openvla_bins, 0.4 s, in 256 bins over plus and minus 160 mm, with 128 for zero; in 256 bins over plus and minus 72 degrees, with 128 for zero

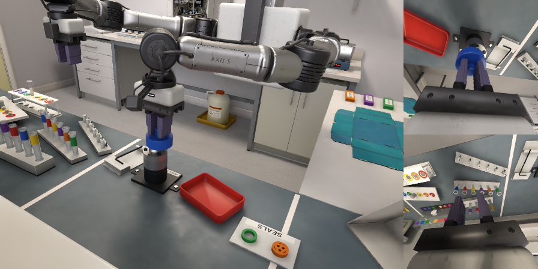R -366 -211 744, -6 89 46, 87 27 -40, 28. L -95 -13 601, -7 89 45, -88 -27 40, 16. Base. Camera 414, 6 -89 -46

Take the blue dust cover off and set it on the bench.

128 128 128 128 128 128 75 193 142 116 128 128 128 0 128 128 128
